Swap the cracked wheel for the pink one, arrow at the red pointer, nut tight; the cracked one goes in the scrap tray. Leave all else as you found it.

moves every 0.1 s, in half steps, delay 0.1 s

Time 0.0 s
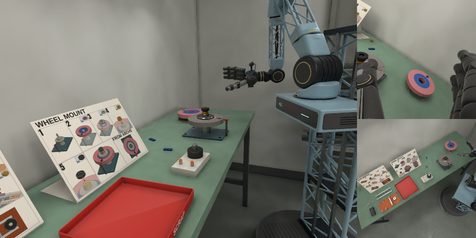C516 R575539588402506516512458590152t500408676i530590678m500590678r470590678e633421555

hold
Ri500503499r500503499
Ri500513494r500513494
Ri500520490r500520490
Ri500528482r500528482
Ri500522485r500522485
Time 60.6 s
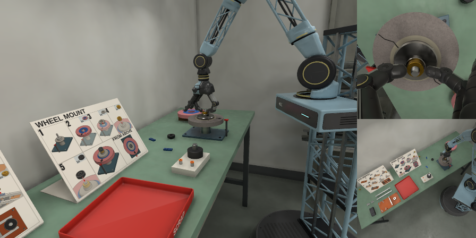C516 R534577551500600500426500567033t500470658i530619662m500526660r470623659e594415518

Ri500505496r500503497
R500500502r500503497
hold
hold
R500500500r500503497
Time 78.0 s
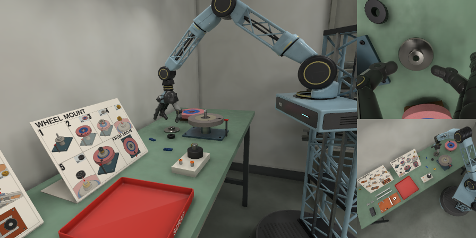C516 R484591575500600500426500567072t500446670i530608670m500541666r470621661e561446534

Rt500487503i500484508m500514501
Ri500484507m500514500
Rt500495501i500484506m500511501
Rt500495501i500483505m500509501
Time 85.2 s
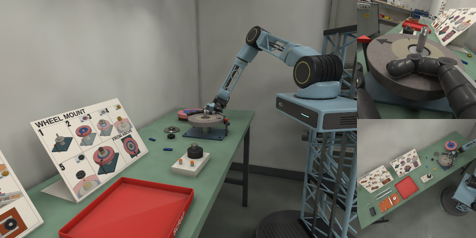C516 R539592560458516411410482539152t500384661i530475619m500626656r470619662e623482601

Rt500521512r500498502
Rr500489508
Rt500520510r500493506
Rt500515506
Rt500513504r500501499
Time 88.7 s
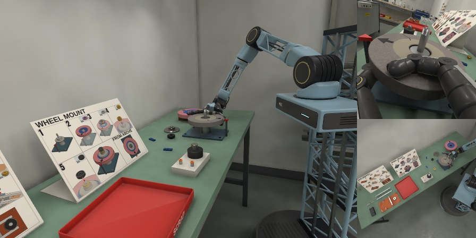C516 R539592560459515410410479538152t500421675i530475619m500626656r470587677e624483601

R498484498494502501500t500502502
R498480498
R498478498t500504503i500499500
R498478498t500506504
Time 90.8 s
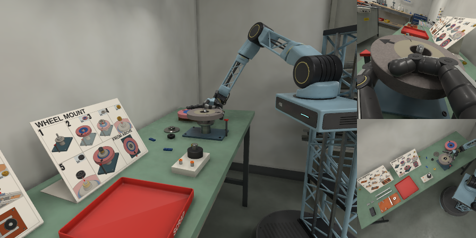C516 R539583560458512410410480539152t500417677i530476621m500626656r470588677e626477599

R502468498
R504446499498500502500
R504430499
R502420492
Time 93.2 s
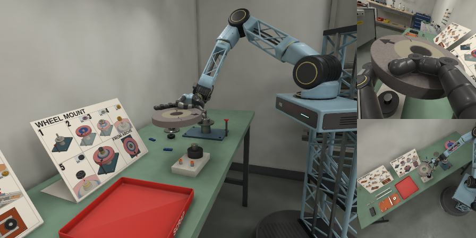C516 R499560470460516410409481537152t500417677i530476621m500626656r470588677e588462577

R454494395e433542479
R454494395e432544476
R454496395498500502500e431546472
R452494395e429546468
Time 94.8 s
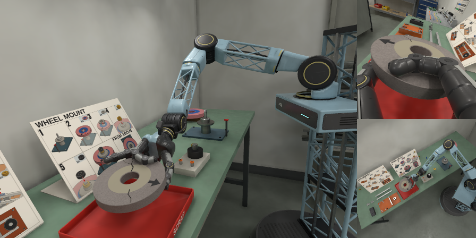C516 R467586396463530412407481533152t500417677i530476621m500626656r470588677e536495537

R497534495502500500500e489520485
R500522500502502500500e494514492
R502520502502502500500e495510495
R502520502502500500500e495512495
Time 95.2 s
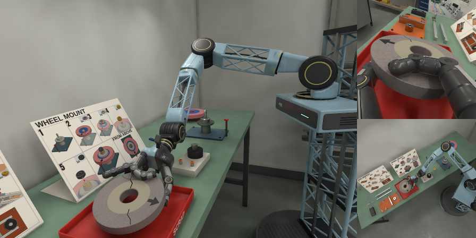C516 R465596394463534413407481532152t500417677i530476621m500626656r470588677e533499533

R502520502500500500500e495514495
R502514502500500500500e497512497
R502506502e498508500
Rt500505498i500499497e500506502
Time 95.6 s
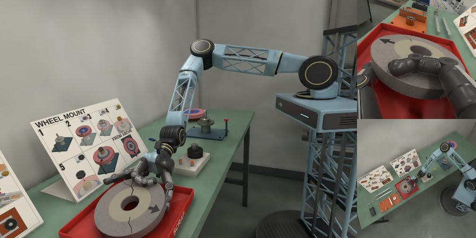C516 R466601394464537414407482532152t500417677i530476621m500626656r470588677e531501531

Rt500499495i500498496e500506502
Rt500497494i500497494e500500500
Rt500498494i500496494e500500500
Rt500501497e502500502
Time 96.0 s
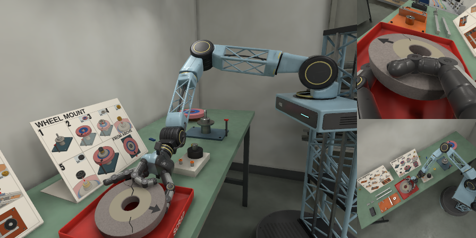C516 R465601394463536414407481532152t500418674i530475618m500626656r470587677e531501531

Rt500499502i500498498r500508498e502500502
Rt500505504i500499500r500516493e502498502
Rt500499502i500501503r500516493e501502504
Rt500492498i500502504r500516493
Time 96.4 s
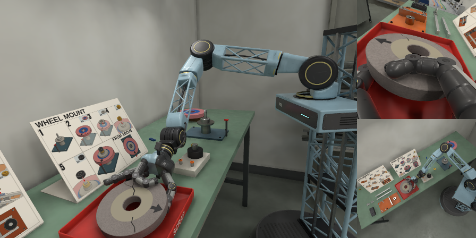C516 R466602394463536414407481532152t500415673i530473617m500626656r470589677e531501531

Rt500488496i500503504r500515492
R500502500503500497500t500487495i500501501r500514492
Rt500489496i500500499r500510494
R500500500t500493498i500499498
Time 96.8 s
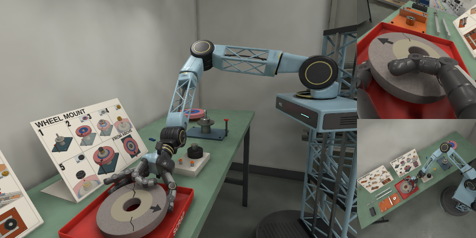C516 R466601394463536414407480531152t500404669i530476621m500626656r470608668e531501531

Rt500499501r500503499
Rt500501503r500502499
Rr500502499
Rt500500502r500502499
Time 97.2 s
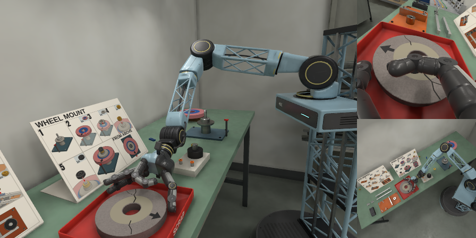C516 R466601394464537415407481532152t500399668i530475620m500626656r470616664e531501531

Rt500497499
R502494502t500495498e502498502
R504478509t500494497e509486514
R506460518e516468520
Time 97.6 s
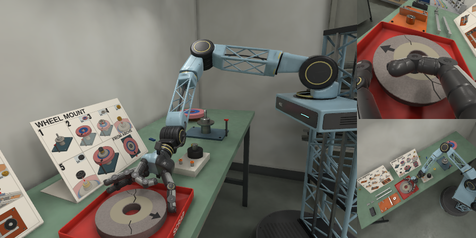C516 R466601394464537415407482532152t500397669i530475620m500626656r470618663e531501531

R508438520t500495497e523452526
R511420517t500495497e528444529
R508398518t500495497e536428531
R511382525500500500500e547418535
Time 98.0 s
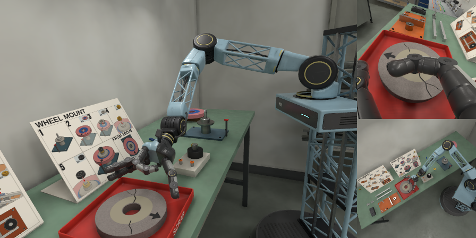C516 R467590398463537415407481532152t500392666i530475620m500626656r470618663e536492536

R514376538500504500500t500496498e558410542
R520390558500508500500t500497498
R524414583500512500500t500496497
R529446605500518500500
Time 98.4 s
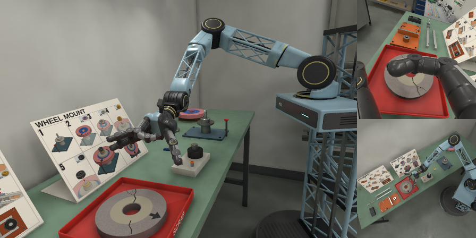C516 R470566406460538416408481535152t500387664i530475620m500626656r470618663e547473543

R532474620500522498500t500498499e584412529
R533492624500524500500e580428528
R532502628500524500500e575442529
R530504628500526500500e572448527
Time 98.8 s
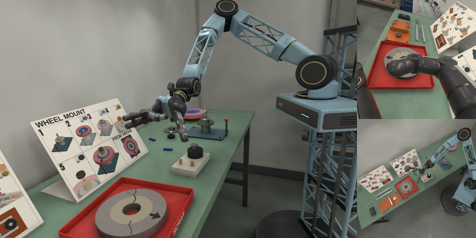C516 R476559429449538423414482548152t500384662i530475619m500626656r470618663e564454549

R530502628500526500500e572454527
R530504628500526500500e570460526
R532502628500524500500e570464526
R532504628500526498500e570468524
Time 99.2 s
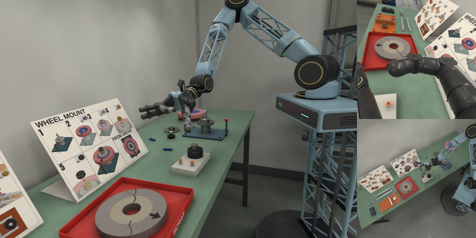C516 R483559455436538433424481562152t500384662i530475619m500626656r470618663e579444554

R531504626500526498500e570472524
R531504626500526500500e569476522
R530502628500526500500e567478521
R530502628500526500500e565480519
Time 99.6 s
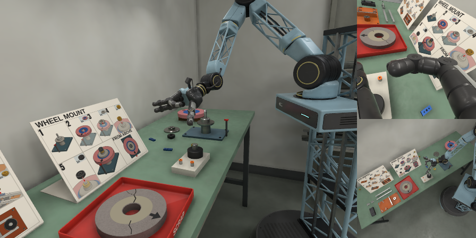C516 R489559481425539446436482575152t500384662i530475619m500626656r470618663e593438559

R531502626500526500500e563482519
R531502626500526500500e562486516
R531502626500526500500e560486514
R531502626500526498500e557490511
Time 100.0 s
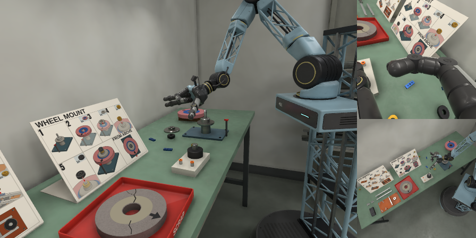C516 R495560508417539460451482585152t500384662i530475619m500626656r470618663e607434563

R529502624500526498500e555490510
R531502626500526500500e551492510
R531502626500526500500e547494509
R529502626500526500500e543494508
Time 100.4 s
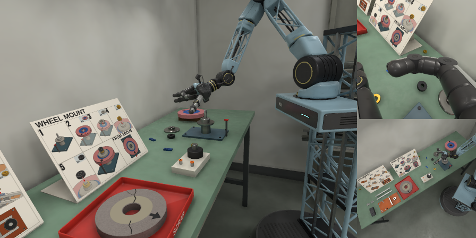C516 R502560534411540476467483593152t500384662i530475619m500626656r470618663e619433565

R529500624500526500500e541496507
R529502626500526500500e537498506
R531502626500526498500e536498506
R531502626500526498500e531500507
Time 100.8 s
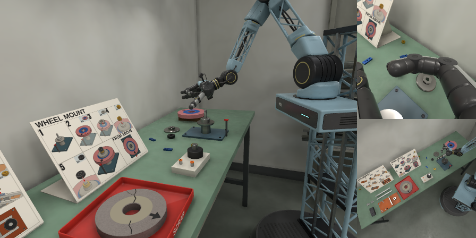C516 R508560560409540492484483597152t500384662i530475619m500626656r470618663e627432567

R531502626502526500500e527502508
R529502626502528500500e523504509
R529502626500528500500e521506509
R529500624500528498500e519506508
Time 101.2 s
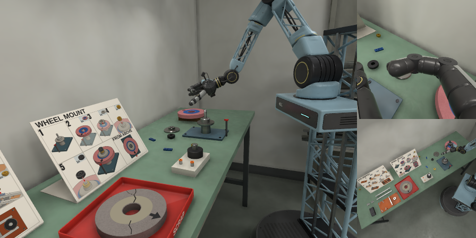C516 R515561586409540508502483598152t500384662i530475619m500626656r470618663e634433569

R529502624500526500500
R529510624502526502500
R527536617503524507500e500544543
R523564599506522512500e486570562
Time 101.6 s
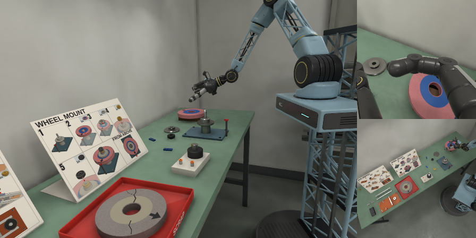C516 R521562612412540524519483597152t500384662i530475619m500626656r470618663e637436572

R517592570506516518500e445590570
R510604537509510523500e413600566
R502592511508506520500e429596558
R502568502507504514500
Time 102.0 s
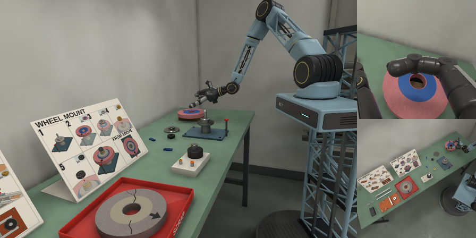C516 R525578628411529535531483594152t500384662i530475619m500626656r470618663e629452585

R502534498
hold
hold
hold
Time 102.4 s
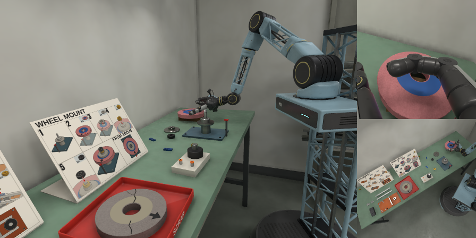C516 R525587628410522537533482592152t500384662i530475619m500626656r470618663e625463592

hold
hold
R506516501500500502500
R509534506
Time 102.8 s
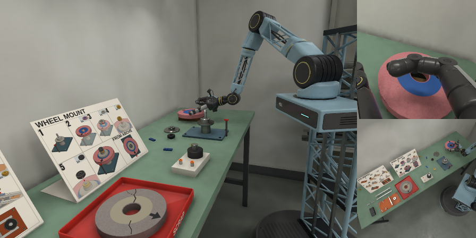C516 R525587628410522537534482592152t500385662i530475619m500626656r470618663e624462591

R514546509
R513546507
R515546507e509546525
R513544507
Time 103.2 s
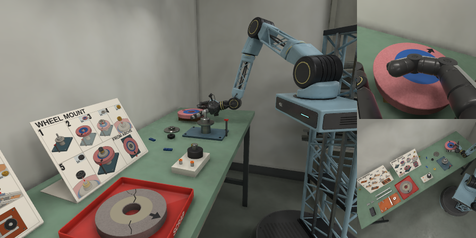C516 R528596630410522537534482592152t500384662i530475619m500626656r470618663e624470595

R511536507
R508524502
R506518501
R505516503500500502500
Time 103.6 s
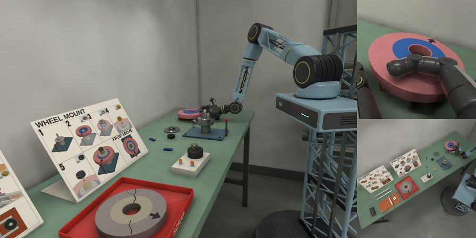C516 R530602631410522537534482593152t500384662i530475619m500626656r470618663e626477599

hold
Rt500499499
Rt500498498i500500499
Rt500497498
Rt500498498r500494504
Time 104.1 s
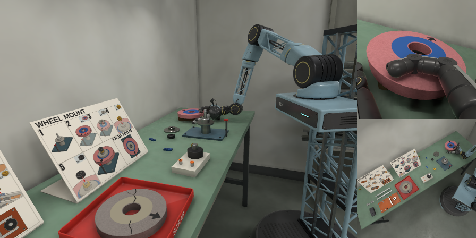C516 R530603631409521537534483593152t500384661i530475619m500626656r470618663e626479600

Rt500501501r500485510
Ri500501501
Rt500504503r500487508
R502504498i500501502r500491504
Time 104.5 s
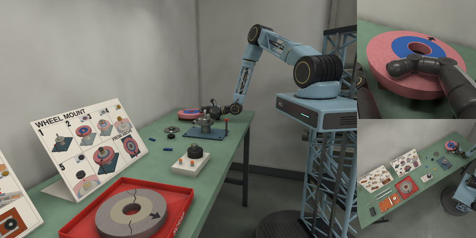C516 R530603631409521537534483593152t500383661i530475619m500626656r470605671e626479600

hold
Ri500500502r500495502
Ri500499501r500494502
Rt500501501r500493502
Rt500502501i500498500
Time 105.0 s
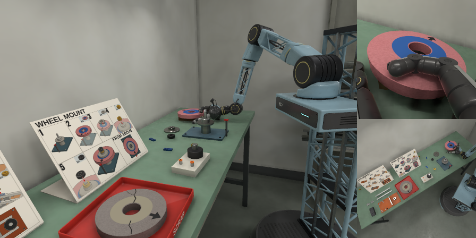C516 R530603631409521537534483593152t500386663i530475620m500626656r470596675e626478600

Rt500503502i500499499r500494501
Rt500501501i500499498r500494501
Rt500501500i500500497r500494501
Rt500515509i500501497r500494501
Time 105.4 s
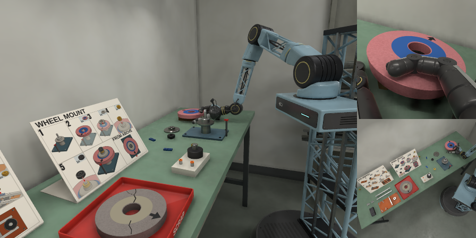C516 R530603631409521537534483593152t500387664i530474619m500626656r470586677e626478600

Rt500515508r500494501
Ri500501499r500494501
Ri500501500r500494500
Rt500505502i500500502r500495500
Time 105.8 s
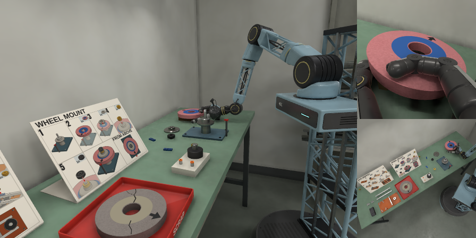C516 R530604631409521537534483593152t500401672i530475618m500626656r470580678e626478600

Rt500507502i500500503r500495500
Rt500509503i500499503r500495500
Rt500509503i500498503r500495500
Rt500509502
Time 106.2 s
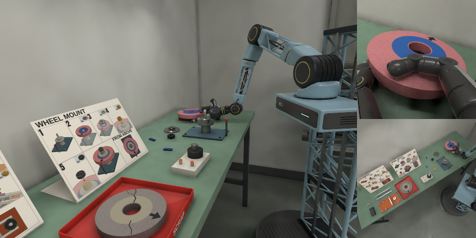C516 R530603631409521537534483593152t500408674i530475620m500626656r470573678e626478600

hold
Ri500499500
R500504500500500500500i500499498
Ri500500497
Ri500500496
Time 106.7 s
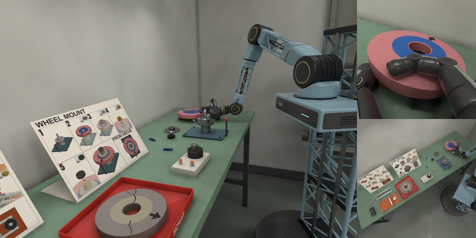C516 R530604631409521537533482593152t500412674i530474620m500626656r470571678e626478600

R500502500
R500498500502500502500
R500494500
R500492502i500499501
R500490502502500502500
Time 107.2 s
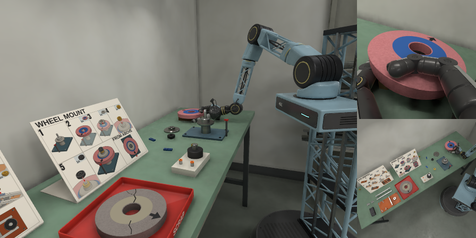C516 R530603631409521536533482593152t500412674i530475618m500626656r470571678e625478599

R500488500501500504500i500499503
R498486500
R498484500r500499499
R498482500500500502500i500499500
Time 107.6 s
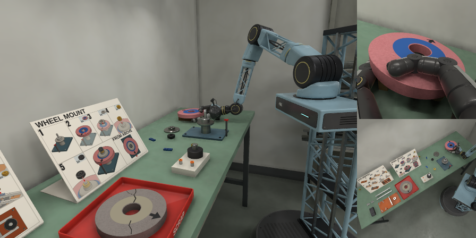C516 R530602631409519537533481592152t500412674i530474620m500626656r470571678e626478600

R500482500501500504500
R500484500i500500498r500501500
R500482500501500504500i500501496r500503501
R498480500i500501495
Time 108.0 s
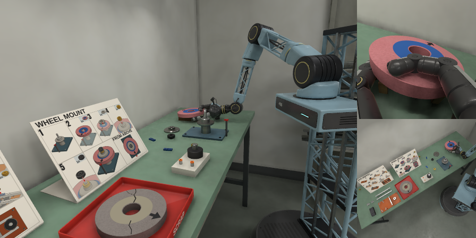C516 R530600631409518537533481592152t500412674i530475621m500626656r470569678e626477599

R500478500503500507500i500500494r500503501
R500480498i500499493
R502476498504500509500i500498492
R500476498
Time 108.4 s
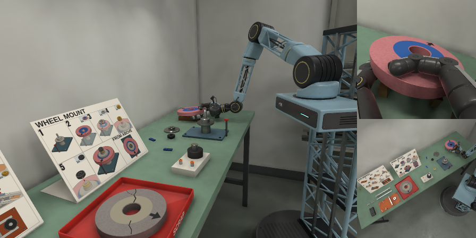C516 R529597631409517537534481592152t500413674i530476621m500626656r470572679e626475598

R500480498504500509500
R500484498504500509500
R500482498
R500482498505500507500
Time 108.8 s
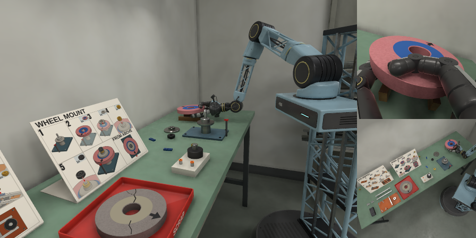C516 R529594631408513537534481592152t500413674i530475621m500626656r470572679e627475598

R498486498
R500492498
hold
hold
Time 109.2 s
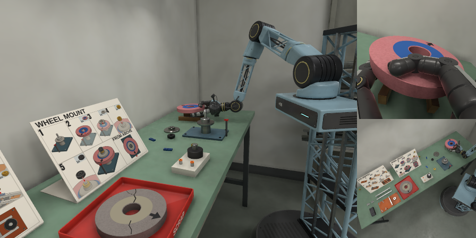C516 R529593631408512537535480592152t500413674i530475621m500626656r470572679e627474598

R500494498503500505500
R500490498
R500472498e511488496
R500448498501500506500e513466487
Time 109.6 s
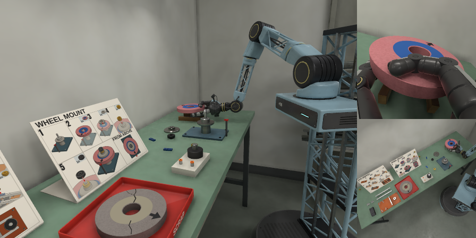C516 R529593631408511537535480592152t500412674i530475621m500626656r470572679e627474598

R502418498e516440473
R503398497503498505500e520418459
R503386486503492505500e526410450
R507390471503482507500i500499497r500499498e526414448
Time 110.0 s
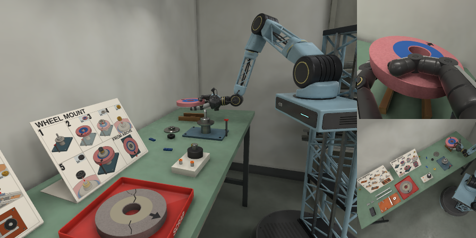C516 R529579631408511537535481592152t500412674i530475621m500626656r470572679e630463593

R510410445503464507500i500499495r500501498e518434457
R513436423503450505500i500498493r500503497e517456471
R516466409503440505500i500498491r500502498e516484491
R517486407503436505500i500497490e511506507
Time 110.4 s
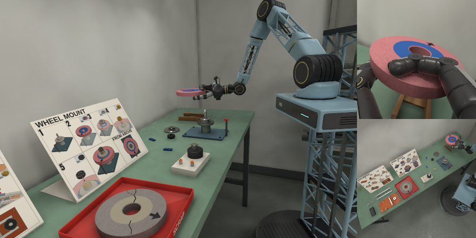C516 R531561620402510517514480597152t500413675i530475621m500626656r470570678e634447583

R518498404501434504500r500503500e499518514
R517500397501432504500e484522515
R516500393501430504500e472524514
R514500392499428504500e462526514
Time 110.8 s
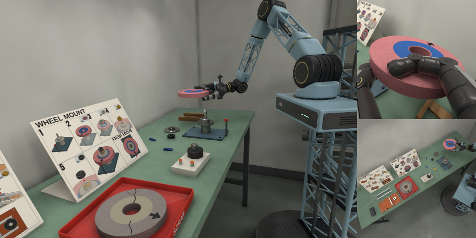C516 R534560600404511473472479594152t500412674i530475621m500626656r470570677e633448583

R516500395499428504500
R514500392499428504500
R513504398499434504500
R509510408497440503500
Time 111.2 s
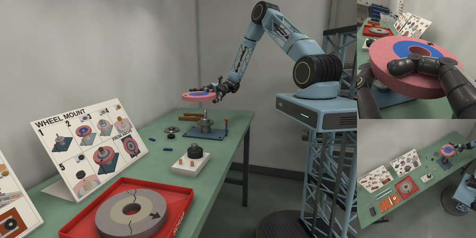C516 R537561577428511432431479569152t500412674i530475620m500626656r470570678e625451584

R508520430495454503500
R505532452495468503500
R502544472498482502500
R501550488498490502500
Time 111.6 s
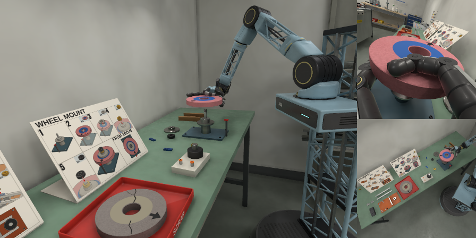C516 R539566562454511412412479543152t500412674i530475620m500626656r470570678e614457586

R501550494
R500550498
R500546498
R502540498
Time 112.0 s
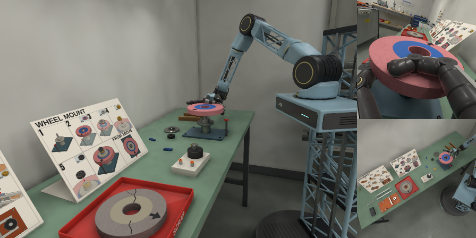C516 R539577560458512410410479539152t500412674i530475620m500626656r470570678e610466590

R502524498
R502508500
hold
hold
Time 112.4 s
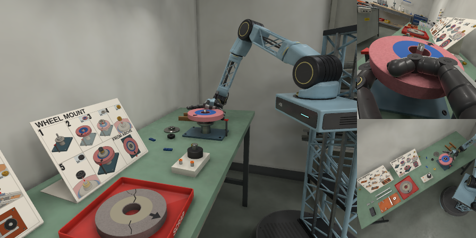C516 R539584560458512410410479539152t500412674i530475620m500626656r470570678e609472592

hold
R500494498496500501500
R500494498494500501500
R500496498
R502502500
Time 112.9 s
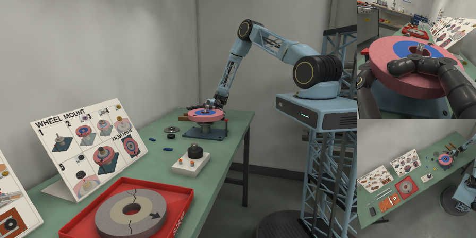C516 R539584560458511410410480539152t500412674i530475620m500626656r470570678e609472592

R502504500
R502504500
R500502498
R500504498496500501500
